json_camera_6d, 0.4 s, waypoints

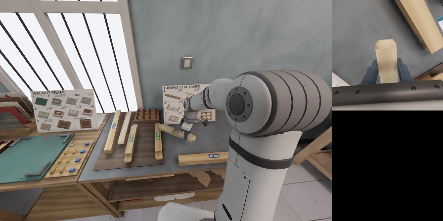R 128 152 679, 0 81 59, -47 52 -71, 39. Base. Camera 618, 0 -80 -60
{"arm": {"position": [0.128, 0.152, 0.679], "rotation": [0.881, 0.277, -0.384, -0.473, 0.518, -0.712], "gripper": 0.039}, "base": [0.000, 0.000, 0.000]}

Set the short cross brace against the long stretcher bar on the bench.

{"arm": {"position": [0.205, 0.162, 0.666], "rotation": [0.476, 0.516, -0.712, -0.880, 0.278, -0.386], "gripper": 0.030}, "base": [0.000, 0.000, 0.000]}
